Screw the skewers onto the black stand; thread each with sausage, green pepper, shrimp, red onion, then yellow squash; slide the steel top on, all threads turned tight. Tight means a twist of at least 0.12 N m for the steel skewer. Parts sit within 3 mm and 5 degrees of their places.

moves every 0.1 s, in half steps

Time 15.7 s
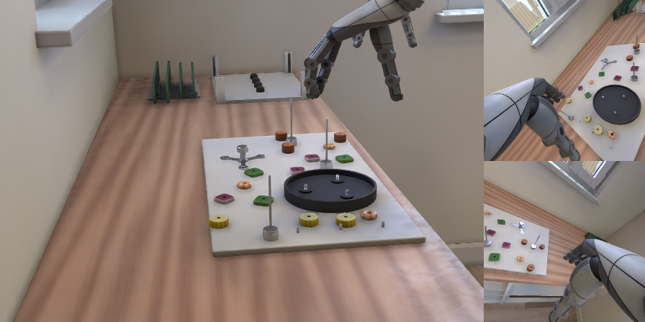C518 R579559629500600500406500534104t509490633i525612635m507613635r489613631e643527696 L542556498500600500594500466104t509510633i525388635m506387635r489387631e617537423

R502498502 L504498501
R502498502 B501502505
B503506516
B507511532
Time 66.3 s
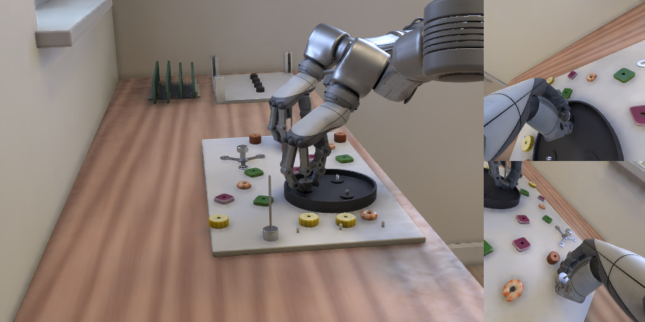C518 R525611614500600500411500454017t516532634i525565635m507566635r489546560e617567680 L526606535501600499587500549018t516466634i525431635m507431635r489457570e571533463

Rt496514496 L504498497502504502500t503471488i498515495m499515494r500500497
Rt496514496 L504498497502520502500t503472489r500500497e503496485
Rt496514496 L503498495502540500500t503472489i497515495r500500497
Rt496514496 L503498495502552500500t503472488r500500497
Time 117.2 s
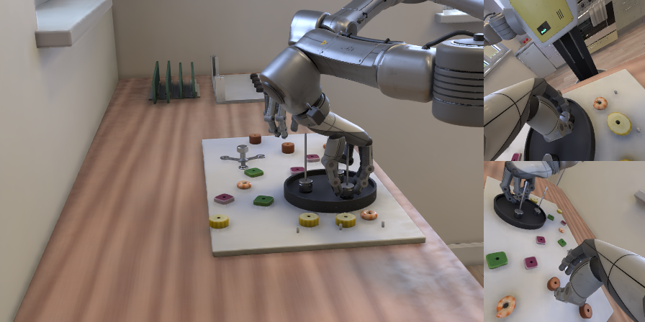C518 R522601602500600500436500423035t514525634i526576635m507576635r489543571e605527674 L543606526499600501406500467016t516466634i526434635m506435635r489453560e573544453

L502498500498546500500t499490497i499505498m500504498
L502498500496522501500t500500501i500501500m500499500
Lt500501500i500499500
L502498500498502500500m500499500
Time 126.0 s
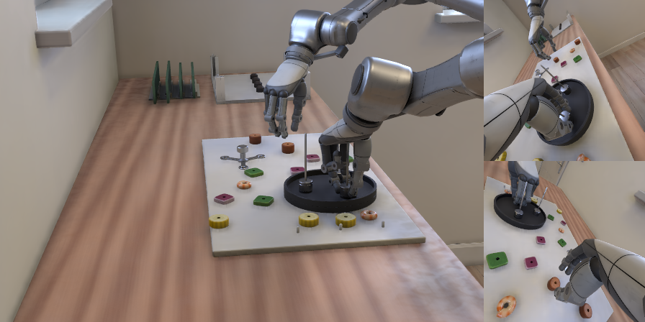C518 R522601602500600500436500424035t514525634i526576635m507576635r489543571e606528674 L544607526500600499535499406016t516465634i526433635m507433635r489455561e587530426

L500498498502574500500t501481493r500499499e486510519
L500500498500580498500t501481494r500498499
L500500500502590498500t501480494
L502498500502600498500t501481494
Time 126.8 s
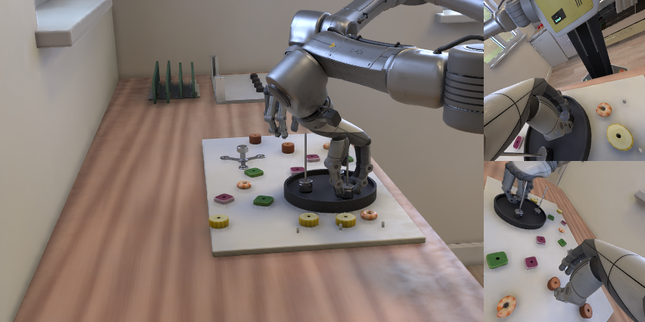C518 R522601602500600500436500424035t514525634i526576635m507576635r489543571e606529674 L543607526498600501413499450016t516465634i526433635m507434635r489453560e575545447

L504498499498580498500t501480493
L504498499498552498500t501490497i499506498m500504498e485502558
L504498499498526498500t500499500i500499500m500500501
Lt500501500m500499500
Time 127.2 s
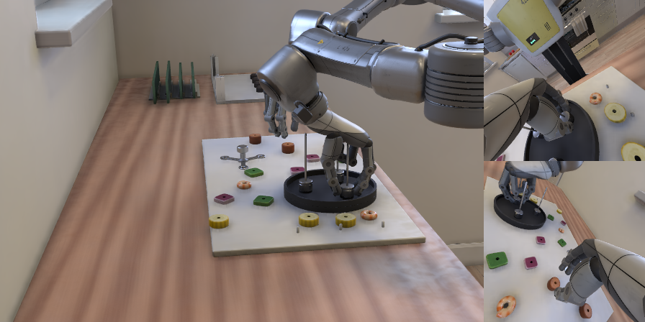C518 R522601602499600500436500423035t514525634i526576635m507576635r489543571e606528674 L543607526499600501402499480018t516467634i526432635m507433635r489453560e572546458

Li500499500m500499500
L502500500498488500500i500499500m500499499
L502500500498466500500t500500499i500498500m500498500
L504498499500436500500t500503500i500496500m500496500
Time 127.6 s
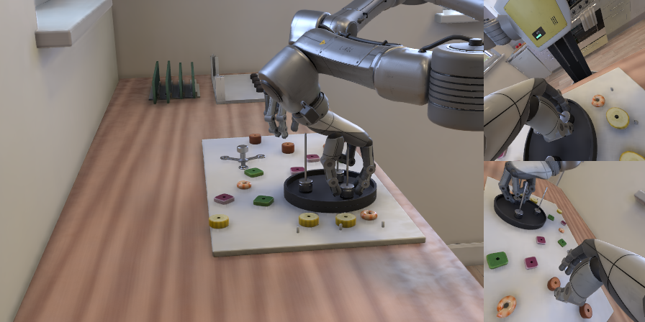C518 R522601602500600500436500423035t514525634i526576635m507576635r489543571e606528674 L543607527499600500407499464022t515469634i526430635m507431635r489453560e572546456

L504500497500408500500i500497500e523490422
L504500497500394500500t500502500m500498500
L502498498500388500500r500501503
R502502500 L502500498500388500500m500499500r500503507e541458420
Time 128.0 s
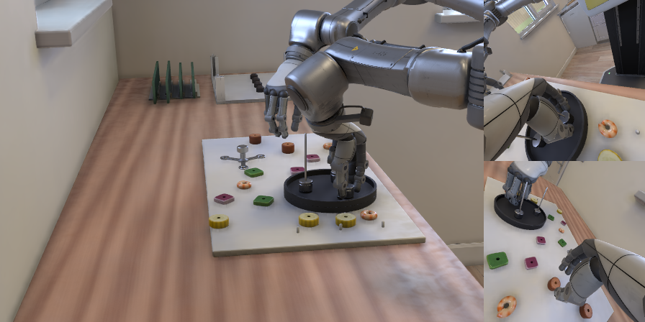C518 R522601602500600500436500424035t514525634i526576635m507576635r489543571e606528674 L543607526499600499459498409027t515471634i526428635m507428635r489454562e579542438

R502512500 L500500498500388500500r500503507
R502520500 L500500498502398500500r500502507e534412466
R502526498 L502498500504414501500
R500528498 L504498499502426500500r500500503e516478480
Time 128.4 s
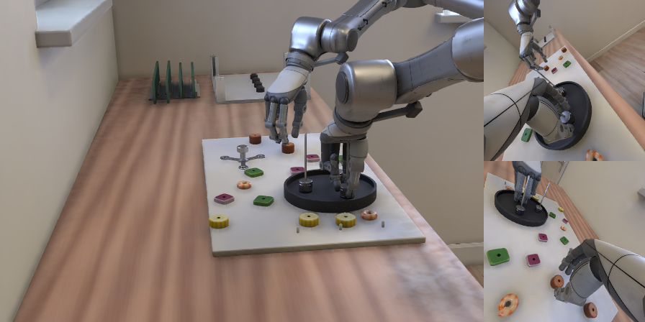C518 R522605602500600500436500423035t514525634i526576635m507576635r489543571e605530673 L543607526499600498526499403027t515471634i526428635m507427635r489456570e586525429

R500528498 L506502501502426498500e506562468
R502524498 L504502497502410500500r500500501e499610467
R504516497500500500500t500502500i500498500m500498500 L502500498502396502500
R504508499t501505500i500495500m500495500 L500498498502388502500
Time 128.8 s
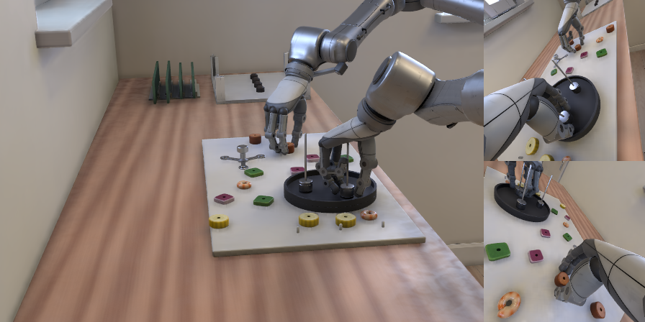C518 R522610602500600500436500423033t515526634i526575635m507575635r489543571e604532673 L544607527501600499580499440027t515471634i526428635m507427635r489456571e586540425

Rm500495500 L500498500500386502500
Rt501504500i500495500m500495500 L500498498500384502500e455520579
Rt501504500i500495500m500495500 L500500498498390502500t500499500i500502500m500501500
Ri500495500m500495500 L502500498498410502500t501496500i500504500m500504500
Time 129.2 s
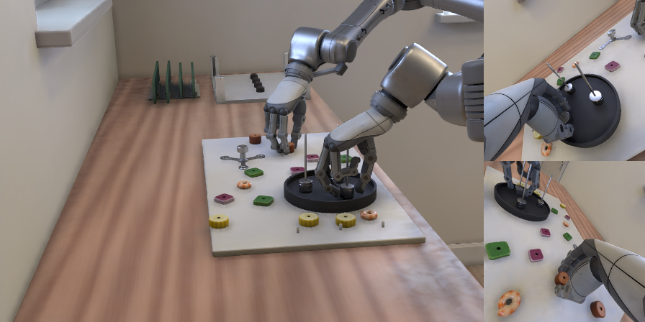C518 R522610602500600500436500423023t515530634i526569636m507569636r489543571e603531673 L544607527501600501599499515026t515471634i526429635m507428635r489456571e578546439

Rt500500499i500499500m500499500 L504500497498436500500i500504500
Rt500506499i499498499m500498499r500500499 L503498495498466500500t501496500i500505500m500504500
Rt501512497i499496498m500496498r500500497 L503500495498488500500t501497500i500505500m500505500
Rt501515496i499494498m500494497 Lt500501500i499500500m500501500
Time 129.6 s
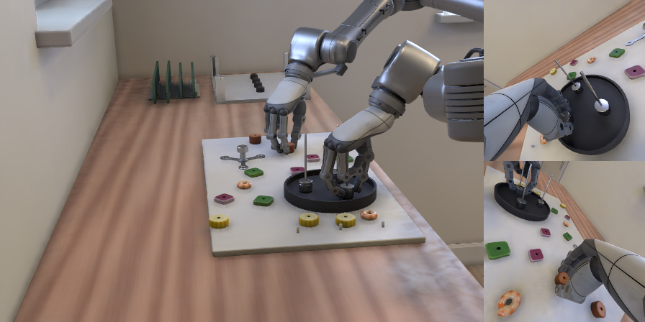C518 R522610602500600500436500423021t515531634i525568635m507569635r489544569e603531673 L544607527500600500593500536019t516468634i526433636m507432636r489456571e575548447

Rt501514496r500500497 Lt501492498i499503499m500503499r500500499
Rt501514496i499493498m500493497r500500497 L504500497500506500500t502483494i498507497m500507496r500500497
Rt501513497r500500497 L504500497500524500500t503473490i498513495m499512494
Rt501513497r500500497 L504500497500550500500t503472489i498514495m499513494r500500497
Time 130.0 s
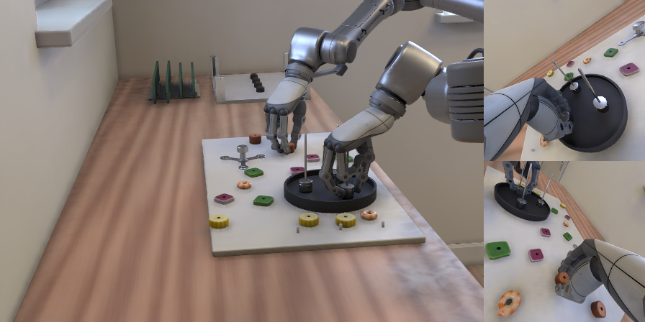C518 R522611602500600500436500423020t516532634i526568635m507568635r489544566e603531673 L544607527501600500597499525016t516466633i525433635m507432634r489456568e575548445

Rt501513497r500501497 L504498497500578500500t503472489i498515495m499513494r500500497
Rt501513497r500501497 L503498495500600500500t503472489r500500497e540486416
Rt501513497r500501497 L503498495502610500500t502472489r500500497
Rt501513496 L501498496502612502500t502472489r500499497e542474428
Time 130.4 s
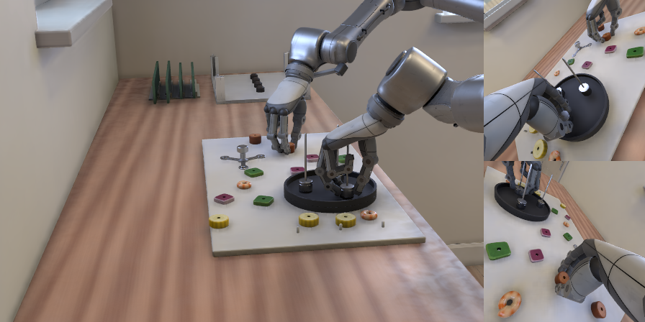C518 R522610602500600500436500423020t515532634i526568635m507568635r489545562e603532673 L544607527501600499590498456016t516465633i526434635m506432634r489456565e582545430

Rt501513496r500501498 L502500498502610502500t502473489r500499497
R502500500t501513496 L502500498500608500500t502472489r500499497
Rt501513497r500502499 L502500498502596500500t502472489e504416511
Rt500513497 L500498498502582500500t502473489r500499498
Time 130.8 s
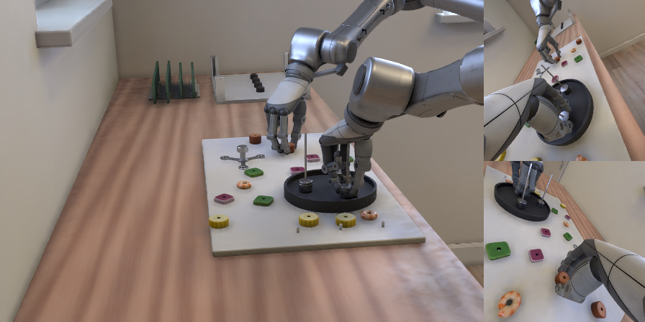C518 R522611602500600500436500423020t516532634i526568635m507568635r489546560e603531673 L544607526500600499537499407016t516465633i526434635m506432634r489455561e587532425

Rt500513497 L498498498500576502500t502472489e486496523
Rt500513496 L498498498500584500500t502472489r499498499e477566519
Rt500513496 L500498498500594500500t502472489
Rt500513496 L500498500502602498500t502472489
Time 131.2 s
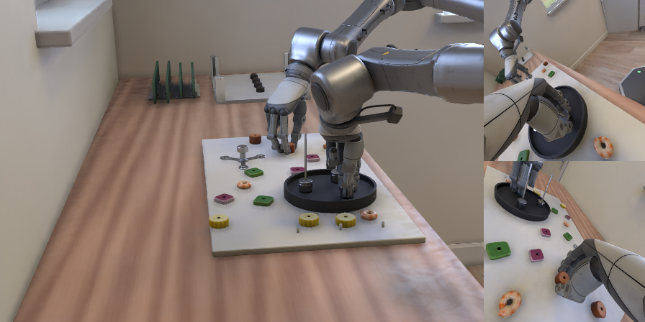C518 R522611602500600500436500423020t516532634i526568635m507568635r489547560e603532673 L544607526499600499475499403016t516465633i526434635m506433634r489453560e583538430

Rt500513497 L502498502500608498500t502472489m500513495
Rt500513497 L502498502500610500500t502472489e454538595
Rt500513497 L502498502500610500500t502472489
Rt500513496 L502498502498596498500t502472489e467510597
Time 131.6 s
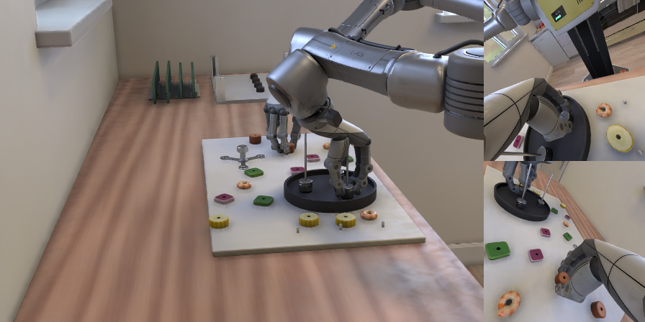C518 R522611602500600500436500423020t516532634i526568635m507568635r489547560e603531673 L543607526499600501414499448015t516465634i526434635m506434635r488453560e575546447

Rt500513496 L504498499498572498500t502472489m500511495e477494578
Rt500513496 L504498499498542500500t502472489
Rt500513496 L504498499498518500500t501472489
Rt500513497m499493498 Lt501472489
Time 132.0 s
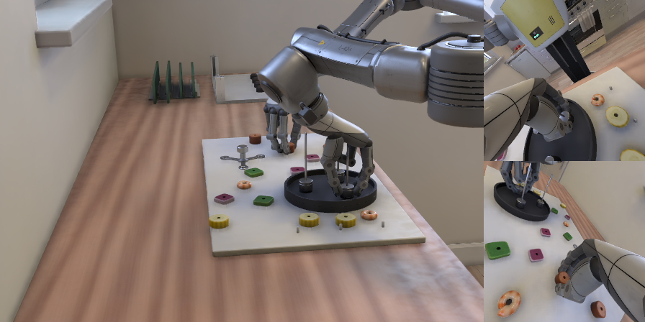C518 R522611602500600500436500423020t516532634i526568635m507568635r489547560e603531673 L543607526499600501404500472015t516465634i526434635m506434635r488453560e572545456

Rt500513497 Lt501472489
Rt500513497 Lt501472489
Rt500513496 Lt501472489
Rt500513496 Lt501472489
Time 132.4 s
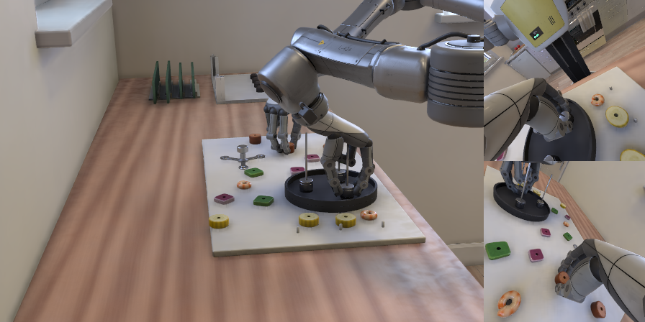C518 R522611602500600500436500423020t516532634i525568635m506568635r489547560e603531673 L543607526499600501404499472015t516465634i526434635m506434635r488453560e572545456

Rt500513496 Lt501472489
Rt500513496 Lt501472489
Rt500513496 Lt501472489
Rt500513496 Lt501472489
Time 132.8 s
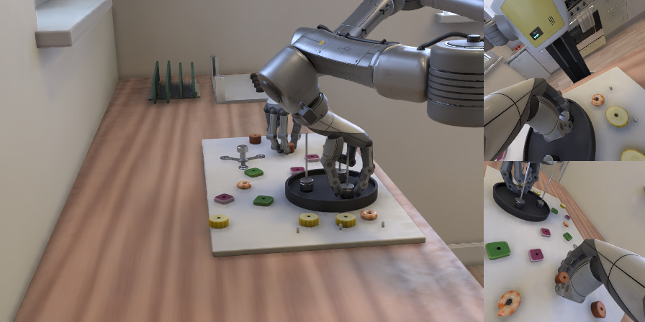C518 R522611602500600500436500423020t516532634i525568635m506568635r489547560e603531673 L543607527499600501404499472015t516465634i526434635m506434635r488453560e572545457

Rt500513496 Lt501472489
Rt499513496 Lt501472489
Rt499513496 Lt501472489
Rt499513496 Lt501472489
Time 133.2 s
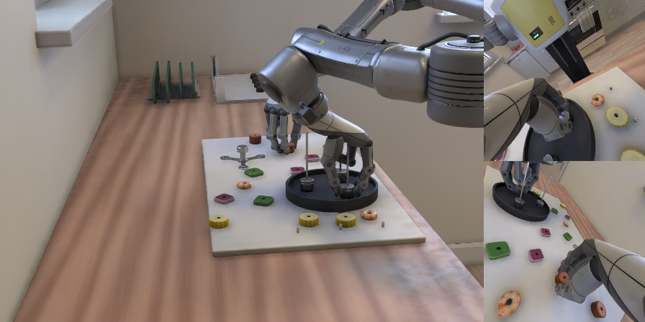C518 R522611602500600500436500423020t516532634i525568635m506568635r489547560e603531673 L543607527499600500404499472015t516465634i526434635m506434635r488453560e572545457

Rt499513497 Lt500472489
Rt499513497 Lt500472489
Rt499512497 Lt500475490i497513495m500510495
R502488498t499512497m500494498 Lt500488496i499506498m500505498
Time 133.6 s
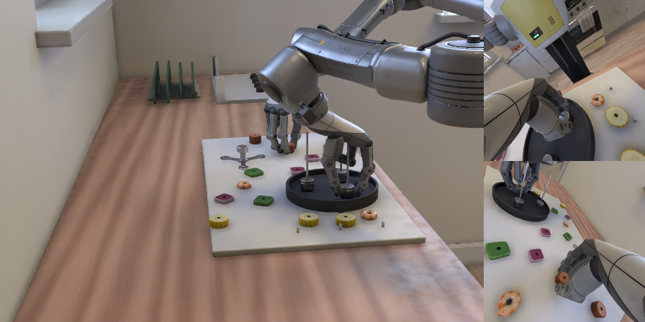C518 R522610602500600500436500423020t516532634i525568635m506568635r489547560e603531673 L543607526499600500404499472015t516465634i526434635m506434635r488453560e572545457

R504472497t499511497i499494499 Lt500501500i501500500m500500501
R503450483t499511497 L504496499i501500500m500499500
R503432467t499511497 Li500499500m500499500
R505422446t499511497 L502488498t500500499m500498500
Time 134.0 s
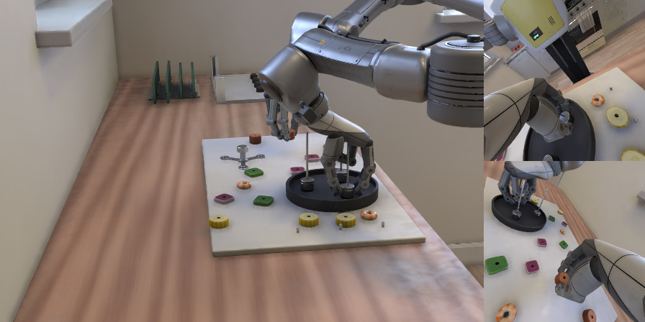C518 R522600597500600500436500424020t515532634i525568636m506568635r489547560e604528673 L544607526499600500404499472019t516468634i526432635m506432635r488453560e572545457

R506420431t498510497m500495498 L502472498t500501500i499498500m500498500
R506426421t498510497 L503444495500496500500t499505500i500495500m500494500r500501502
R507432413t498510497i500495498e459474461 L507418493500488500500t499505500i500494500m501493499r500502505e506454489
R508440409t498511497 L507406486500478500500t499504500i500495500m501495500r500501505e510442478
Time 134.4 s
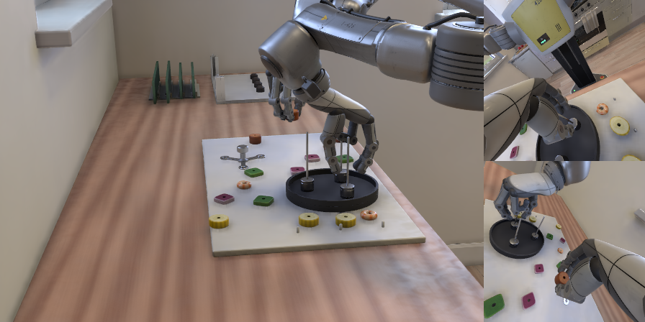C518 R523585581500600500436500424020t515531634i526568635m507568635r489547560e598523667 L544594526499600500406499467030t515472634i526427635m507425635r488455563e573539455

R507444405t498511497 L509404482500470500500r501501506
R507452403t498511497 L508412480500464500500r501501505
R506460401t498511497 L510422480500464498500r500501505
R508470398t498511497 L508432480502464498500r500501504e523462461
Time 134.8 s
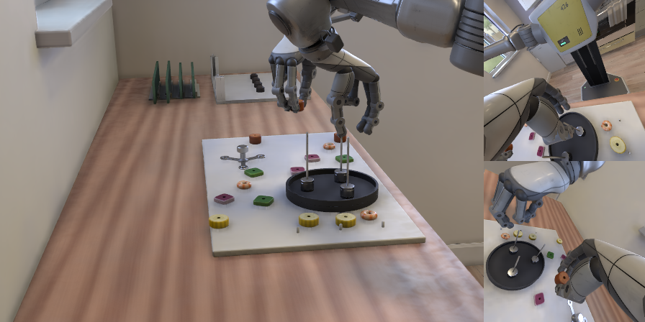C518 R524576560500600500436500423020t515531634i526568635m507568635r489547560e589519657 L545576522499600499417499444032t515473634i526425635m507425635r489456570e577528446

R507478394t498511497e445488430 L508442480502464500500r500501502e525466460
R507492396t498511497e446492425 L510450480500462500500e526468458
R509506402t498511497 L510458480500462500500e526476458
R507512425t498511497 L510466480502464500500e526478460
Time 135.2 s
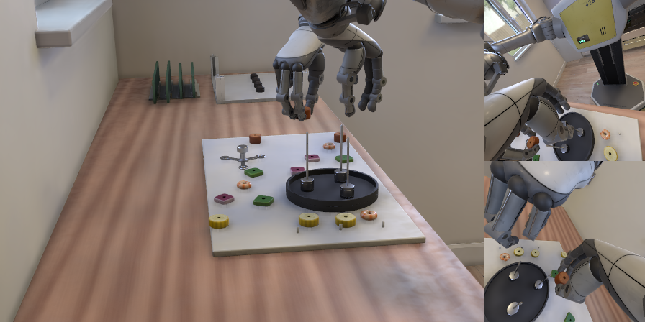C518 R525575539500600500436500423020t515531634i526568635m507568635r489547560e578517642 L547566518499600499436499424032t515473634i526425635m507425635r489457571e583521437

R504510448t498511497 L509470482502464500500
R505506473t498511497 L509476482500464500500
R504502491t498511497 L510480482500464500500
Rt498511497 L510486482500464500500
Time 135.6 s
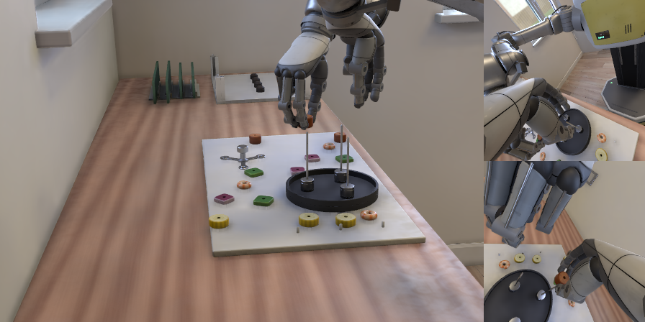C518 R526577534500600500436500423020t515531634i526568635m507568635r489547560e575518637 L548562514500600500458500409032t515473634i526425635m507425635r489457571e589516428

Rt498511497 L509492482502462500500e532484465
Rt498511497 L509500482502462500500
Rt498511497 L509504482500464500500
Rt498511497 L508508480500464500500
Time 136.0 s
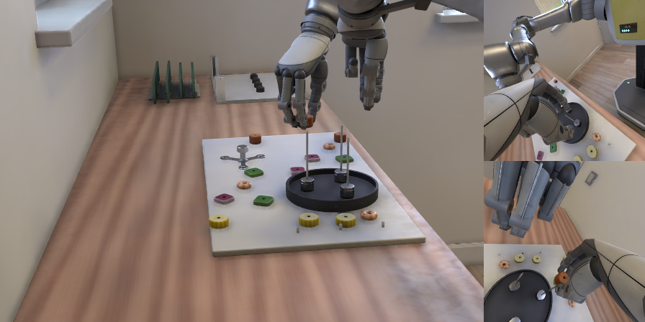C518 R526577534500600500436500423020t515531634i526568635m507568635r489547560e575519637 L550562510500600500484500401032t515473634i526425635m507425635r489457571e597513420

Rt498511497 L510512482500464502500
Rt498511497 L510514482500464502500e535486470
Rt498511497 L509514482500464500500e532484477
Rt498511497 L509514482500464500500e530486479
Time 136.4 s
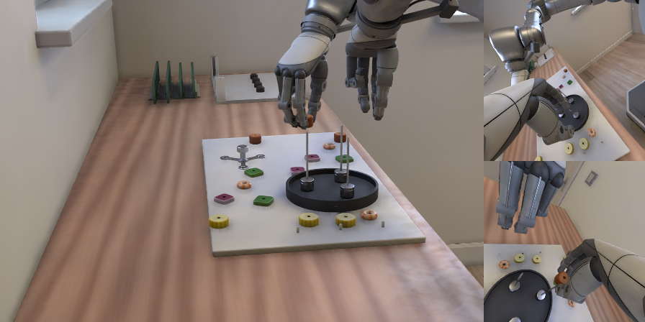C518 R526577534500600500436500423020t515531634i526568635m507568635r489547560e575518637 L551566506500600500511500401032t515473634i526425635m507425635r489457571e605509413

Rt498511497 L509516482500464500500e530488479
Rt498511497 L509516482500464500500
Rt498511497 L509514484500466502500
Rt498511497 L508512488500474502500
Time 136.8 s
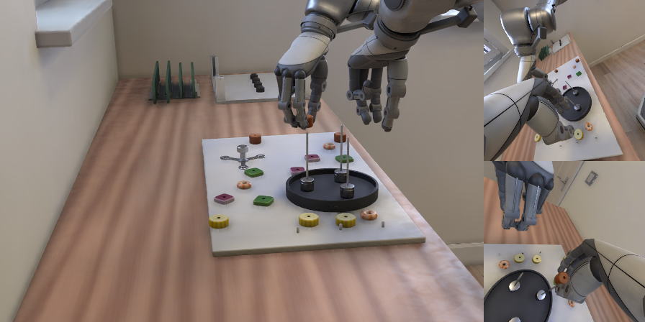C518 R526577534500600500436500423020t515531634i526568635m507568635r489547560e575519637 L552569502500600500536500407032t515473634i526425635m507425635r489457571e612506409

Rt498511497 L507508493500482500500
Rt498511497 L505504497500490500500
Rt498511497
Rt498511497
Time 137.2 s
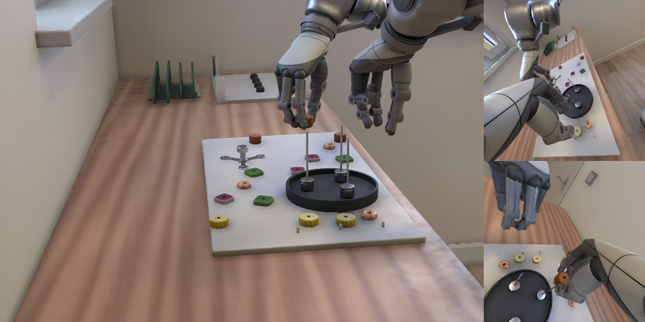C518 R526577534500600500436500423020t515531634i526568635m507568635r489547560e575519637 L553570501500600500542500409032t515473634i526425635m507425635r489457571e614506408

Rt498511497 L502498502500500500500
Rt498511497
Rt498511497
R502498502t498511497
R503498504t498511497 L500500502
Rt498511497
Rt498511497
R502500502t498511497
Rt498511497
R503500504t499514496i498494498m500493497
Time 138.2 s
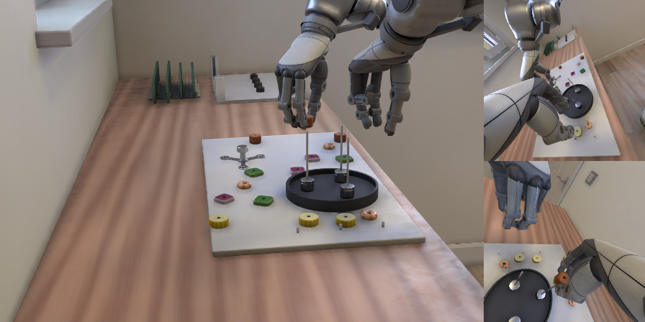C518 R526577535500600500436500423020t515531634i526568635m507568635r489547560e575519637 L552570501500600500542500409032t515473634i526425635m507425635r489457571e613506408

R506508507t499517495i498492498m500492496
R510514508t499518495
R508518509t499518495m500492497
R505518505t499518495i499492498
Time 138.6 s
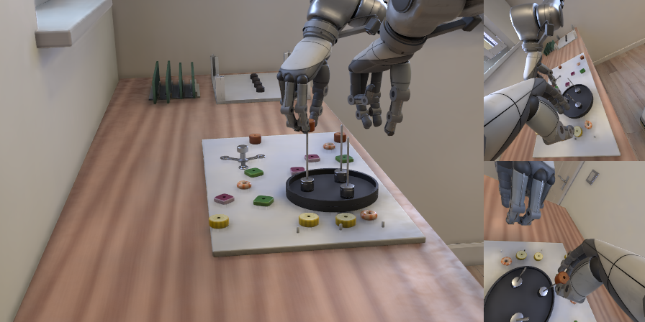C518 R527580536500600500436500423019t516532634i525568635m507568635r489547560e575520639 L552570502500600500542500409032t515473634i526425635m507425635r489457571e613506408

R502516502t499517495
R502512500t499517495
R502510502t499517495
Rt499517495m499491497
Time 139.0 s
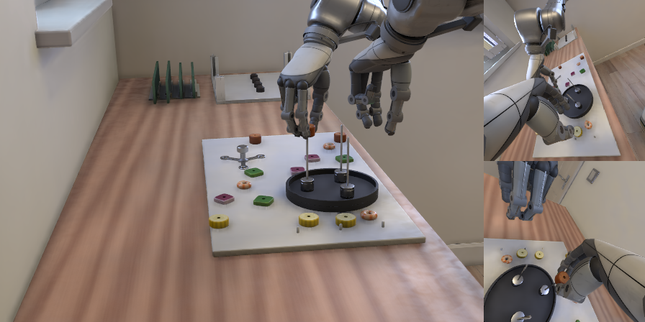C518 R527582536500600500436500423019t516532634i526568635m507568635r489547560e575522639 L553570502500600500542500409032t515473634i526425635m507425635r489457571e613506408

Rt499517495
Rt499517495 L502498502
R502508500t499517495
R502524500t499517495
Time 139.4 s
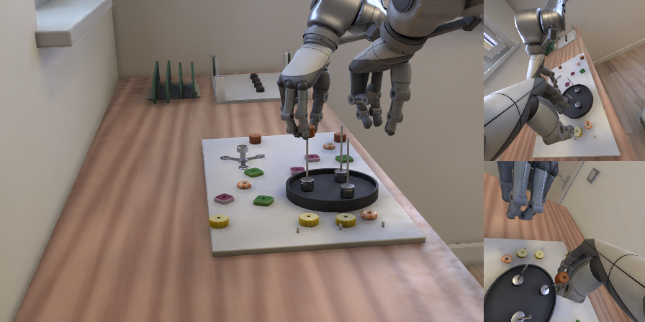C518 R527582536500600500436500423019t516532634i526568635m507568635r489547560e575522639 L553570502500600500542500409032t515473634i526425635m507425635r489457571e613506408

R502542502t499517495
R502560502t499517495
R502572502t499517495e486544493
R502576502t499517495e489544496
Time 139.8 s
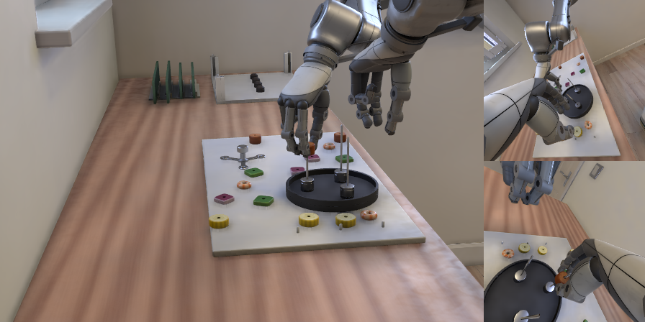C518 R527592536500600500436500423019t516532634i526567635m507567635r489547560e573528639 L553570502500600500542500409032t515473634i526425635m507425635r489457571e613506408

R502572502t499517495m500492497
R502556502t498517495
R502536502t498517495
R502520502t498517495
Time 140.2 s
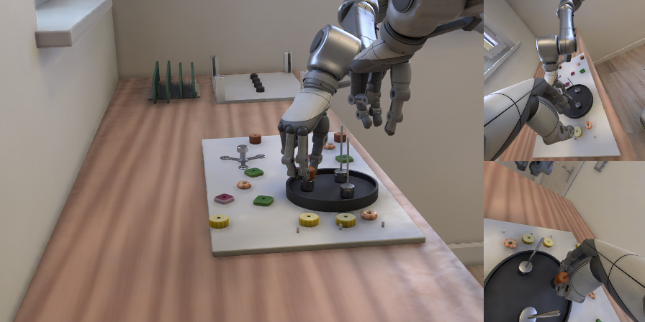C518 R527603536500600500436500423019t516532634i526567635m507567635r489547560e572535639 L552570502500600500542500409032t515473634i526425635m507425635r489457571e613506408

Rt498517495
Rt498517495
Rt498517495
R502508502t499511497i499495499m500495498
R502504502502502500500t500503500i500499500m500499500
R502500502t500499500i500501500m500501500
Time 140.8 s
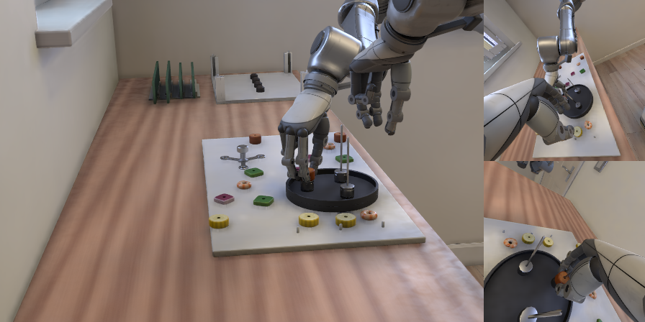C518 R527603536500600500435500424020t515532634i526568636m507568635r489547560e572535639 L553570502500600500542500409032t515473634i526425635m507425635r489457571e613506408

hold
Ri500501500m500501500
Rt500500499i500501500
R502496502t500497500i500504500m500504500
R502482500t499492500i500509500m500509500r500498504
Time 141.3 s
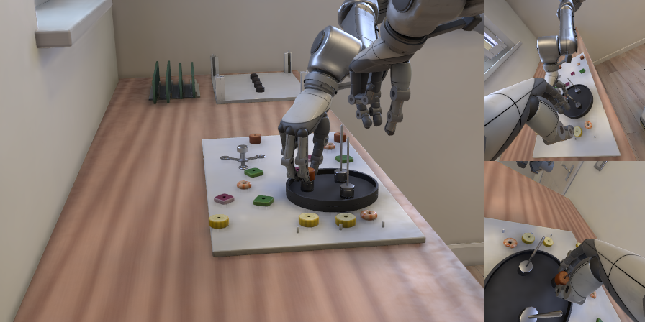C518 R527603536500600500435500424025t515529634i526570636m507570635r489547560e572535639 L553570502500600500542500409032t515473634i526425635m507425635r489457571e613506408

R502460500t499497501i499505500m500505500r500498505 L503500505t500501500i500499500m500499500
R502432500t500497500i500503500m500503500r500499506 L504498520500498500500
R501412504t500501500r500499506 L504500540
R499402516r500499505e518436507 L502506569500498500500e456486544
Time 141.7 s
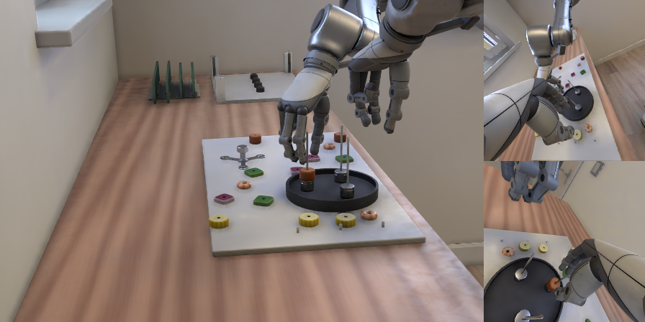C518 R527590536500600500435500424035t514525634i526576636m507576635r489545567e573527639 L553570505500600500542500409034t515474634i526425635m507424635r489457571e611505410

R495408534r500499504e526440517 L502514589500496500500
R489426553r500499502e530456528 L503518604500496502500
R484446571 L504522607500496502500
R479472586 L504524609500496502500
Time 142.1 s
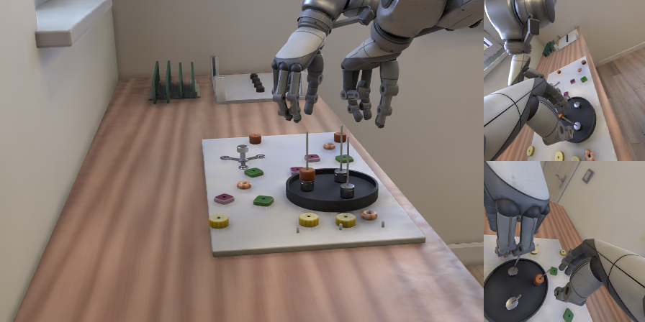C518 R524575547500600500435500424034t514526634i526576636m507576635r489543571e580517646 L553574526500600500545500411034t515474634i526425635m507424635r489457571e599502424

R477496595 L504526607500494500500
R475518599 L502526608502494500500
R477532597e534518544 L501526606502494502500e443522589
R477540597e530518539 L503528605e448524594
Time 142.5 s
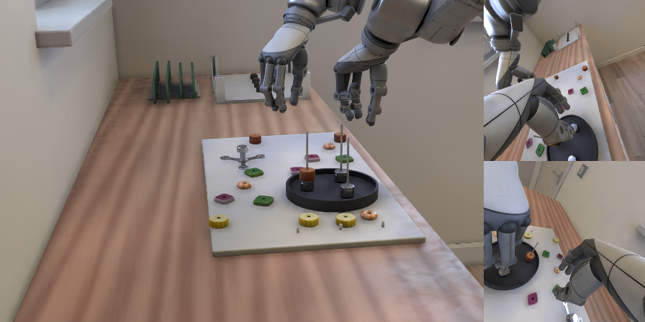C518 R519578567500600500435500424034t514526634i526576636m507576635r489543571e588520657 L553580548501600499548499412034t515474634i526425635m507424635r489457571e586505443

R479538594e528520535 L505528605502496502500e452530596
R479540594e525522532 L503528605502496502500e459534596
R477540595 L503528604502494502500
R476540593 L503530604
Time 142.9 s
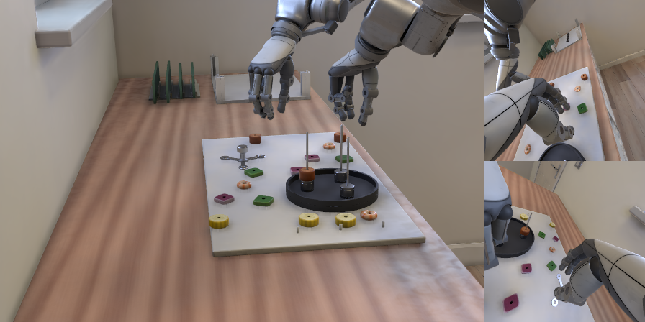C518 R513586587500600500435500424034t514526634i526576636m507576635r489543571e595524665 L553586571500600500551499414034t515474634i526425635m507424635r489457571e577511463

R478538592 L503530604500494502500
R478538592 L501530602500494502500e485534605
R478536592 L502528602502496502500e493532604
R479536588 L503530604502496502500
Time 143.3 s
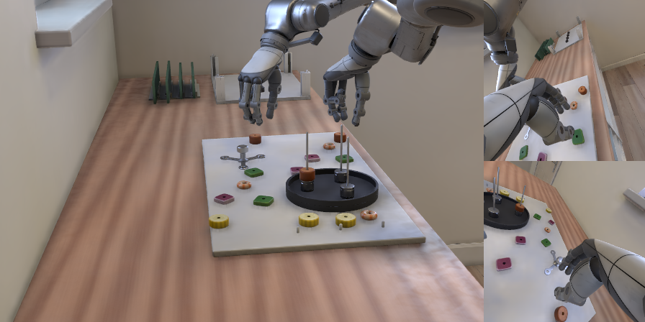C518 R508595608500600500435500424034t514526634i526576636m507576635r489543571e599528669 L553592593501600499553499416034t515474634i526425635m507424635r489457571e574517485

R483532577 L502530602502494502500
R487522558 L502528598
R493512534 L501524586502496502500e515536591
R498504513 L503518563e515526572
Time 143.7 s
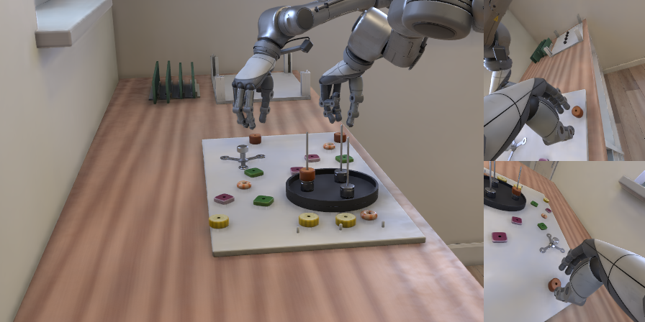C518 R504601621500600500435500424034t514526634i526576636m507576635r489543571e600532671 L553599613501600499556499417034t515474634i526425635m507424635r489457571e576524506

L502510538
L499502516502498502500
R502498498
L502498500
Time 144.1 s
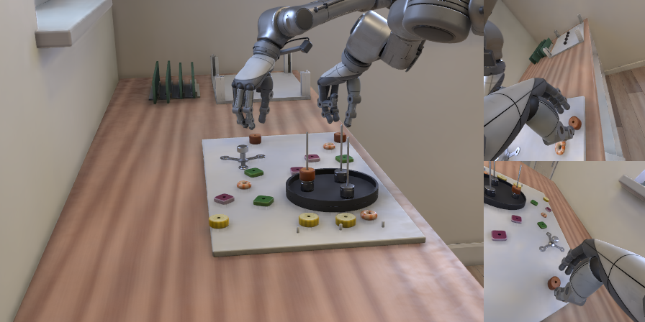C518 R504601621500600500435500424034t514526634i526576636m507576635r489543571e600532671 L553600619500600500557500418034t515474634i526425635m507424635r489457571e577526511

hold
hold
hold
R503496495 L503498495
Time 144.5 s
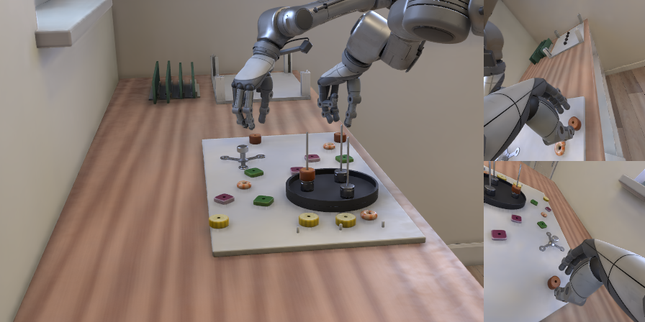C518 R504601621500600500435500424034t514526634i526576636m507576635r489543571e600532671 L553601619500600500557500418034t515474634i526425635m507424635r489457571e577527511

hold
R503496495 L503498495
hold
hold
L502506498
